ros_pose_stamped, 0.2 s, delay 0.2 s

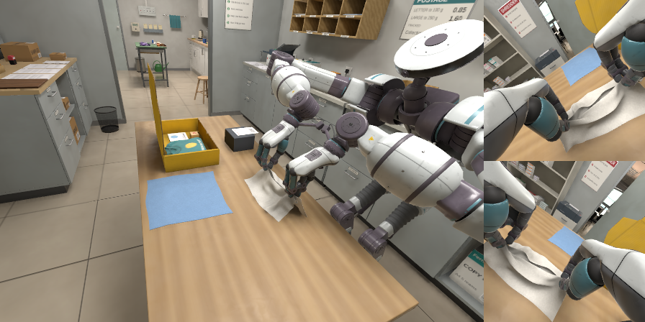R 714 -77 78, 6 0 -100, 100 6 6, 0, tips 23 55 150, 24 73 154, 6 65 151. L 714 94 78, 6 0 -100, -100 4 -6, 0, tips 21 -50 151, 25 -69 153, 9 -56 79. Base. Camera 1121 535 525, -37 -77 -52, -92 39 7
right_pose: {position: {x: 0.7139, y: -0.0773, z: 0.0783}, orientation: {x: 0.687, y: 0.726, z: 0.021, w: 0.021}}
right_gripper: {position: 0.0000}
right_thumb: {thumb_x: 0.0233, thumb_y: 0.0548, thumb_z: 0.1502}
right_index: {index_x: 0.0244, index_y: 0.0735, index_z: 0.1544}
right_middle: {middle_x: 0.0058, middle_y: 0.0645, middle_z: 0.1513}
left_pose: {position: {x: 0.7139, y: 0.0938, z: 0.0776}, orientation: {x: -0.691, y: 0.722, z: -0.019, w: 0.020}}
left_gripper: {position: 0.0000}
left_thumb: {thumb_x: 0.0212, thumb_y: -0.0500, thumb_z: 0.1508}
left_index: {index_x: 0.0247, index_y: -0.0693, index_z: 0.1529}
left_middle: {middle_x: 0.0090, middle_y: -0.0557, middle_z: 0.0790}
base: {forward: 0.0000, left: 0.0000, turn_left: 0.000}

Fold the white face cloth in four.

right_pose: {position: {x: 0.7225, y: -0.0786, z: 0.1166}, orientation: {x: 0.686, y: 0.726, z: 0.036, w: 0.033}}
right_thumb: {thumb_x: 0.0264, thumb_y: 0.0818, thumb_z: 0.1369}
right_index: {index_x: 0.0285, index_y: 0.0471, index_z: 0.1434}
right_middle: {middle_x: 0.0064, middle_y: 0.0586, middle_z: 0.1483}
left_pose: {position: {x: 0.7230, y: 0.0946, z: 0.1171}, orientation: {x: -0.691, y: 0.721, z: -0.031, w: 0.034}}
left_thumb: {thumb_x: 0.0260, thumb_y: -0.0800, thumb_z: 0.1367}
left_index: {index_x: 0.0307, index_y: -0.0397, index_z: 0.1378}
left_middle: {middle_x: 0.0090, middle_y: -0.0554, middle_z: 0.0792}
base: {forward: -0.0001, left: -0.0002, turn_left: 0.000}
